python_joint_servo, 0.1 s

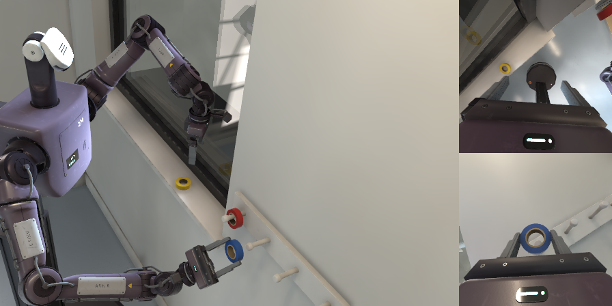R joints 34 37 -62 78 53 20 91, 675 -186 236, 76 28 58, 59 -67 -45, 61. L joints 144 23 -127 96 -75 47 152, 487 140 315, 0 0 -100, 0 -100 0, 110. Torso joints 870. Camera 716 -993 1146, -9 81 -58, 98 19 11
right.servo_j([0.594, 0.644, -1.076, 1.355, 0.928, 0.352, 1.585])
right.gripper.move(0.061)
left.servo_j([2.516, 0.404, -2.222, 1.673, -1.307, 0.818, 2.660])
left.gripper.move(0.110)
torso.move(0.870)

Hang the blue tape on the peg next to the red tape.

right.servo_j([0.628, 0.563, -1.071, 1.264, 0.905, 0.371, 1.579])
right.gripper.move(0.052)
left.servo_j([2.516, 0.404, -2.223, 1.672, -1.307, 0.818, 2.660])
